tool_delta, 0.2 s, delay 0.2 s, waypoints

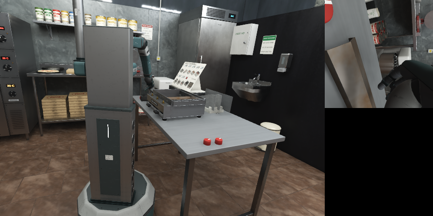R -53 390 1789, 57 79 23, -37 0 93, 45, tips 15 6 124, 15 88 126, 6 44 74. Base. Camera 1205, 2 29 96, 100 -6 0

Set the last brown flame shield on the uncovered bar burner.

R514500517500500500499t500500500i500500500m500500500
